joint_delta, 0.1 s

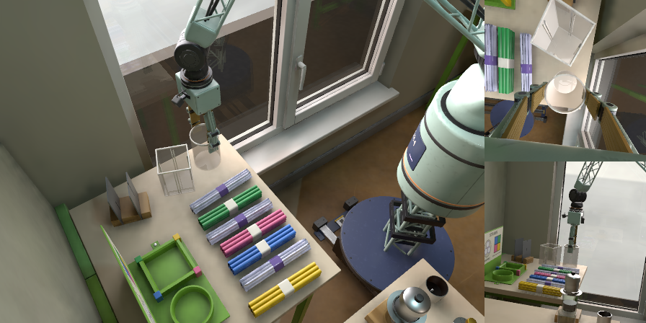R joints -6 51 102 0 27 -40, 811 80 888, 0 0 -100, 72 -70 0, 95. Torso joints 220. Base. Camera 517 858 1802, 13 -60 -79, -98 -20 -1

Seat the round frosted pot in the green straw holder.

R500479500499521501492 B500500500
